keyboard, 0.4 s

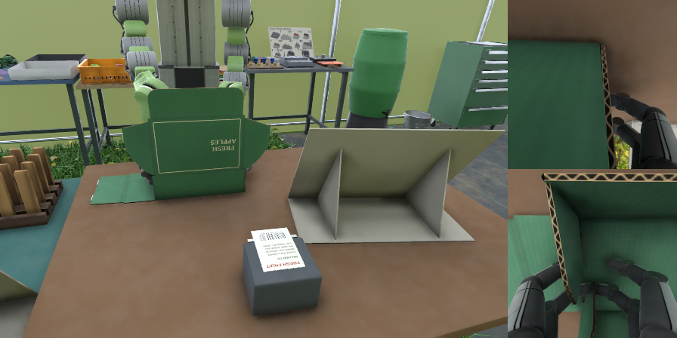R -251 473 830, 0 100 -1, 97 0 26, 34, tips 19 -24 142, 18 27 141, -18 6 135, -18 -9 135. L -33 465 878, 13 81 -57, 97 1 24, 8, tips 19 14 130, 18 -9 128, -18 -10 128, -18 13 130. Base. Camera 486, 2 45 89, 100 -3 0

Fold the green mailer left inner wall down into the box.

R> r2 z34 ring 0 -1 0 L> d1 r6 i8 j2 z3 thumb 0 1 0 index 0 -1 0 middle 0 -1 0 ring 0 1 0
